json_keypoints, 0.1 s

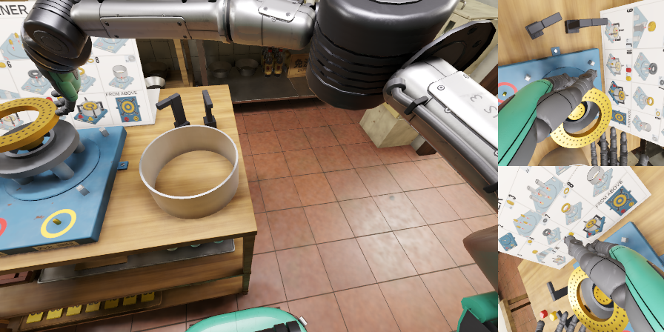R 560 318 227, 9 98 -18, 63 -19 -76, 18, tips 69 87 87, 30 116 117, 5 123 124, -19 116 119, -43 99 102. L 509 414 225, 61 -74 -29, -9 -42 90, 18, tips 69 -88 86, 30 -116 117, 6 -125 124, -20 -116 119, -43 -99 102. Base. Head -10 42. Camera 147 -14 424, 61 -13 -78, -17 -99 3
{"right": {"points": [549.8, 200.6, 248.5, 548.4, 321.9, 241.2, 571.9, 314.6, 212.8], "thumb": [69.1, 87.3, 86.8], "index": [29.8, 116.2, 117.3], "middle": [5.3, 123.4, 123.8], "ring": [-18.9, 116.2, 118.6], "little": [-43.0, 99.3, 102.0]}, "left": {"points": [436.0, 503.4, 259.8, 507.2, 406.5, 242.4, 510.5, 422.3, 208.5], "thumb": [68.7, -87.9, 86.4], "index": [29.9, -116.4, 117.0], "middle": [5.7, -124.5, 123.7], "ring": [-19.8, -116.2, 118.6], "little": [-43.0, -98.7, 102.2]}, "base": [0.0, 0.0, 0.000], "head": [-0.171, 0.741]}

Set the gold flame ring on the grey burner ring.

{"right": {"points": [541.5, 214.2, 245.1, 539.4, 335.6, 245.7, 561.8, 330.5, 216.8], "thumb": [69.2, 87.3, 86.7], "index": [29.7, 116.1, 117.4], "ring": [-21.2, 100.9, 124.1], "little": [-39.8, 85.4, 106.9]}, "left": {"points": [438.6, 495.4, 254.7, 510.1, 399.6, 238.6, 512.7, 407.9, 217.4], "thumb": [68.3, -87.4, 86.6], "index": [29.9, -115.9, 116.7], "middle": [1.7, -103.4, 130.5], "ring": [-17.2, -98.2, 124.4], "little": [-43.3, -98.7, 102.2]}, "base": [0.0, 0.2, 0.000]}
